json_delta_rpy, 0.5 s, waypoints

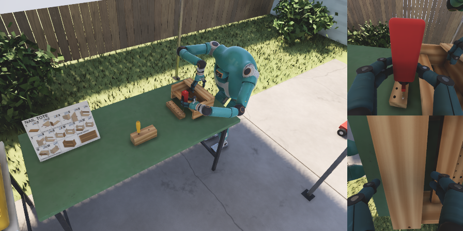R 404 7 164, 0 0 -100, 100 3 0, 108, tips 0 -63 146, 12 62 147, -12 62 147. L 612 106 185, 14 -97 -21, -99 -14 -1, 35, tips 0 26 144, 12 -26 146, -12 -26 146. Base. Camera 1506 1246 1359, -42 -60 -68, -84 53 5

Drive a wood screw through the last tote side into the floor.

{"right": {"position": {"x": -0.1, "y": 0.0, "z": 0.0}, "thumb": {"thumb_x": 0.0, "thumb_y": 0.1, "thumb_z": 0.1}, "index": {"index_x": 0.0, "index_y": 0.4, "index_z": -0.1}, "middle": {"middle_x": 0.0, "middle_y": 0.4, "middle_z": -0.1}}, "left": {"position": {"x": 0.0, "y": 0.2, "z": -3.6}, "grip": 0.16, "thumb": {"thumb_x": 0.0, "thumb_y": -38.0, "thumb_z": -19.0}, "index": {"index_x": 0.0, "index_y": 33.0, "index_z": -14.0}, "middle": {"middle_x": 0.0, "middle_y": 33.1, "middle_z": -13.0}}, "base": {"forward": -0.1, "left": 0.3, "turn_left": 0.0}}
